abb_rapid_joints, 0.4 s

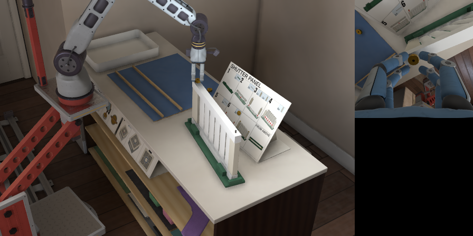R joints 40 28 99 0 53 92, 661 -363 284, 0 0 -100, -67 -74 0, 21, tips 18 -18 147, 18 18 147, -18 18 147, -18 -19 146. Torso joints 494. Base. Camera -585 -1760 1404, 51 63 -58, 78 -63 0
MoveAbsJ [40.5,28.0,99.0,-0.2,53.2,92.0], vmax, fine, tool0;
g_MoveTo 20.8;
Set_thumb [18.2,-18.3,146.7];
Set_index [18.4,18.5,146.6];
Set_middle [-18.4,18.5,146.7];
Set_ring [-18.4,-18.7,146.4];
Set_torso [494.1];
Set_base [0.0,0.0,0.0];

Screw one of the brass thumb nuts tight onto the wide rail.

MoveAbsJ [40.5,28.1,98.7,-0.2,53.6,37.8], vmax, fine, tool0;
g_MoveTo 20.5;
Set_thumb [18.2,-18.1,146.7];
Set_index [18.4,18.2,146.5];
Set_middle [-18.4,18.1,146.6];
Set_ring [-18.4,-18.9,146.7];
Set_base [0.0,0.2,0.0];
